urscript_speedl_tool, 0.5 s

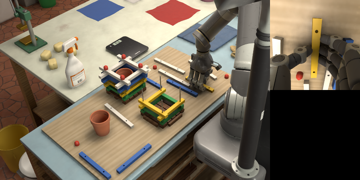R 234 1206 1459, 0 100 0, -71 0 -70, 13, tips 0 -18 174, 30 19 177, 0 18 177, -30 19 177. Base. Camera 1244, -6 64 77, 100 9 0

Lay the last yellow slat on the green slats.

speedl(in_tool([0.001, 0.001, -0.036, 0.00, 0.00, 0.00]), a=5)
rq_move(255)
set_thumb([0.000, 0.006, -0.003])
set_index([0.000, -0.005, -0.002])
set_middle([0.000, -0.004, -0.002])
set_ring([0.000, -0.003, -0.001])
set_base([0.000, 0.000, 0.000])
